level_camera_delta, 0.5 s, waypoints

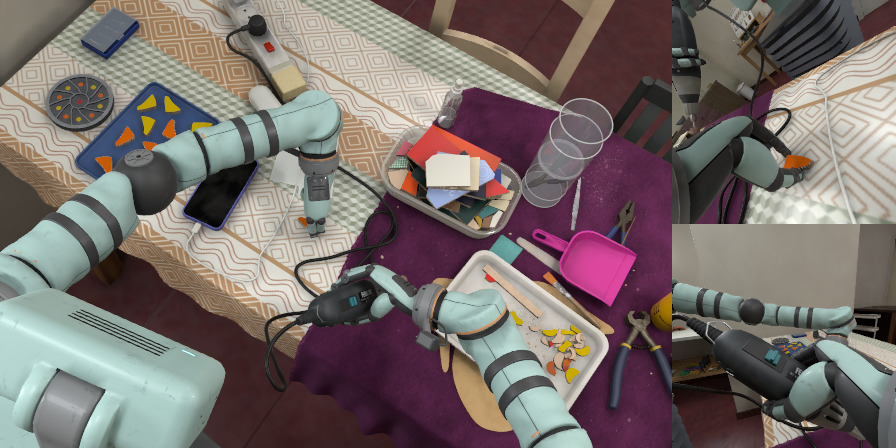R 72 994 359, -79 58 -21, -37 -18 91, 25, tips 11 16 104, 17 57 107, 2 50 105. L 34 1144 556, 0 100 -1, -14 1 99, 10, tips 13 -24 105, 13 -56 105, 6 -37 57. Base. Camera 1155, 6 90 44, 100 -7 0

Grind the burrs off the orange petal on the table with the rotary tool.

R501499501500500500486t503513498i500490498m501497499 L499501500500500500503t500502500i500498500m500500500 B501499500
